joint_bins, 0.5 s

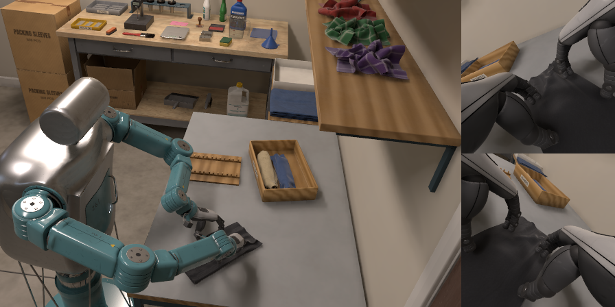R joints 91 19 -103 68 110 -35 -13, 580 -3 835, -16 16 -97, 59 81 3, 66, tips 15 6 125, 21 88 126, 4 87 126. L joints 68 19 -81 107 20 -107 121, 508 63 835, 17 -15 -97, -75 -66 -3, 67, tips 15 -6 124, 21 -88 125, 4 -87 125. Torso joints 256. Base. Camera 642 -938 1960, -7 80 -59, 99 13 6

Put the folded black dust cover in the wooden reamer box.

120 125 130 121 127 130 121 176 128 128 128 128 128 128 128 128 128 123 127 125 122 122 135 129 177 128 128 128 128 128 128 128 128 128 128 128 128 128
